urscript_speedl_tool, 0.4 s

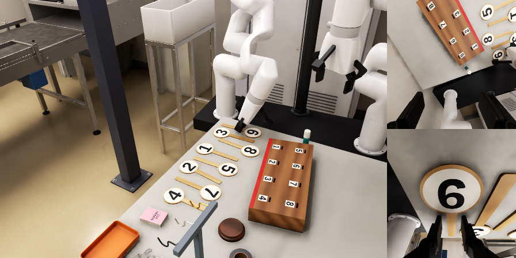R 155 779 1155, -33 93 19, -51 0 -86, 34. L 391 470 892, -2 100 0, -58 -1 81, 89. Camera 1628, -4 56 82, 100 6 0

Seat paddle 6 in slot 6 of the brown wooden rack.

speedl(in_tool([0.000, 0.000, 0.000, 0.00, 0.00, 0.00]), a=5) # right
rq_move(186) # right
speedl(in_tool([0.000, 0.000, 0.000, 0.00, 0.00, 0.00]), a=5) # left
rq_move(0) # left
